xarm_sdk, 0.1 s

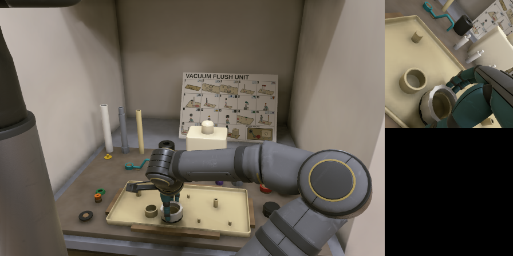R 359 130 50, -2 -1 -100, 100 1 -2, 64, tips 13 1 105, 18 78 105, 3 78 105. Base. Camera -223 -5 541, 91 12 -40, 13 -99 0
arm.set_servo_cartesian([358.9, 130.4, 50.5, -179.0, 0.3, 90.5])
arm.set_gripper_position(674)
arm.move_thumb(13.2, 1.0, 104.5)
arm.move_index(17.8, 77.6, 105.4)
arm.move_middle(3.4, 77.5, 105.0)
base.move(0.0, 0.0, 0.0)

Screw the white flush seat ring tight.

arm.set_servo_cartesian([358.0, 130.1, 51.4, -179.4, 0.1, 126.5])
arm.set_gripper_position(672)
arm.move_index(17.8, 77.7, 105.3)
arm.move_middle(3.4, 76.9, 105.0)
base.move(-0.1, -0.1, 0.0)
